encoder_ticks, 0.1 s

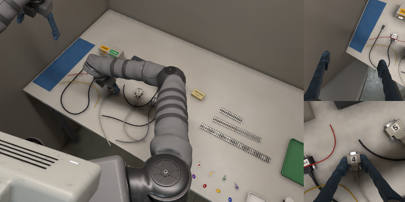R joints 76 22 -97 79 -145 97 -98, 616 -141 20, 17 -20 -96, -77 -64 -1, 32. L joints 99 3 -75 49 117 -139 65, 703 90 371, 25 28 -93, -41 -84 -36, 124. Camera -54 -178 977, 50 -12 -86, -20 -98 2
2913,2301,947,2946,399,3151,937,32,3175,2083,1200,2609,3375,466,2793,124

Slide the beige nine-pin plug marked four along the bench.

2924,2322,929,3033,394,3141,904,0,3175,2083,1200,2610,3375,466,2793,124
